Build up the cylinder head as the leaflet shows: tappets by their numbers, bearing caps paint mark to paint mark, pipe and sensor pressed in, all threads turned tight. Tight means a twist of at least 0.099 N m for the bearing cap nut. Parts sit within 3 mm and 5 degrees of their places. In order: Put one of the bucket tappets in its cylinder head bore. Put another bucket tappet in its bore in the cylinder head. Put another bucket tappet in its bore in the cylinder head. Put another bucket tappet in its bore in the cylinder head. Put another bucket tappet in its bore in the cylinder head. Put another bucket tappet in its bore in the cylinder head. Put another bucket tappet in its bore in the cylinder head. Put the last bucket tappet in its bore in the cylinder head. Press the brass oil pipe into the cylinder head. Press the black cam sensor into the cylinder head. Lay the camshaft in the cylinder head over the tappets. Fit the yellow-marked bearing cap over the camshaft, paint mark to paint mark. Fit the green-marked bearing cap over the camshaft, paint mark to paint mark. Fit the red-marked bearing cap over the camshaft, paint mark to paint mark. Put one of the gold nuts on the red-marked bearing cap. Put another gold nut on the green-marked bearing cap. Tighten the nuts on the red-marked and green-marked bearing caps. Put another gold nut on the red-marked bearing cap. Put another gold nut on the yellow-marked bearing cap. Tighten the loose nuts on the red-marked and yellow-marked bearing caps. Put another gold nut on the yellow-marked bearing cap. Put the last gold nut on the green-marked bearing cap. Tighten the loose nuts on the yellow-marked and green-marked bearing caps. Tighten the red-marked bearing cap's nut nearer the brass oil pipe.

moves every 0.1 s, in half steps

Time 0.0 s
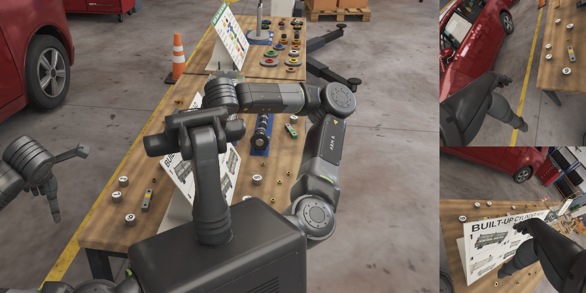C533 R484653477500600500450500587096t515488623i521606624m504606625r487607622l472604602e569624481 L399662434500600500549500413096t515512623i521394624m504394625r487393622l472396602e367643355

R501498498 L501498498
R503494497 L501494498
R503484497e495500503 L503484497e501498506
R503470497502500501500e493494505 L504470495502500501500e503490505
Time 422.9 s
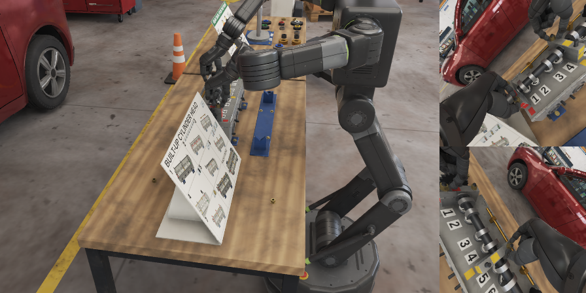C533 R489671629501600501408501461007t515531624i515563625m506543572r490541565l478539559e558588691 L496671578500600500595500469007t516469625i515437626m507457574r490460565l478461559e525603491

R500496500499442502500m500500502l501500501 L502498501500440500500r500500501
R498496499499450502500r500500501 L501500498499448502500
R498496499499452502500e506544515 L504498498497450500500
R501498498500446500500e510584523 L504500498498446499500t499500500
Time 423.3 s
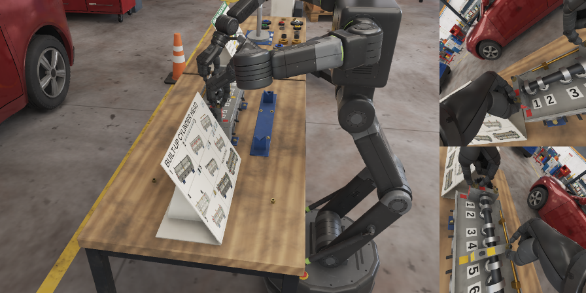C533 R488671629500600500425500434008t515530624i515563625m506543574r490541566l479539559e559590693 L496671578500600500600500504008t515470625i515437626m507457574r490460566l478461559e521606501

R503500500500438500500e506598515 L503500500498440499500
R502498501500434500500e497590497 L502498501500436500500e488518560
R504500498500426500500e485580477 L503500500498428499500e487504564
R501494498500414503500 L503498500498416499500e486470581
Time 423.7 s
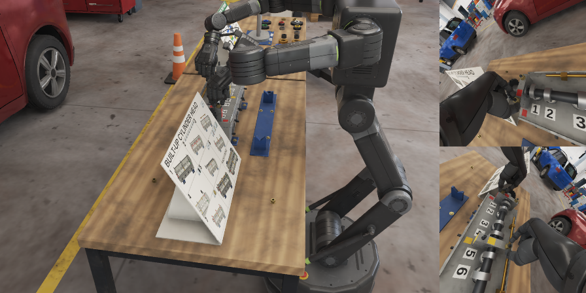C533 R489671629500600500472500404008t515530624i515563625m506543574r490541566l479539559e559608693 L497671578500600500583500556008t515470625i515437626m507457574r490460566l478461559e518609513

R503504497502402501500 L504504498498404499500e488454585
R503496497500396500500 L503496497500398500500e493452582
R504496495500400500500 L503494497500400500500e499464566
R504498495502414501500 L503496497500416500500e502470555
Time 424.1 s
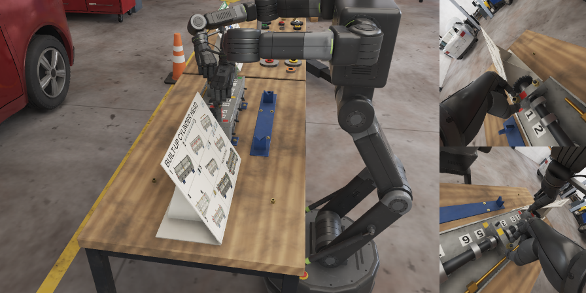C533 R489671629500600499543499410008t515531624i515563625m506543574r490541566l479539559e547613677 L497671578500600500524500597008t515470625i515437626m507457574r490460566l478461559e517600529

R503494497502436501500 L503496500500438500500e501482540
R501494498503466500500 L503496500500468500500
R503498500 L503498497500490500500
L501498498
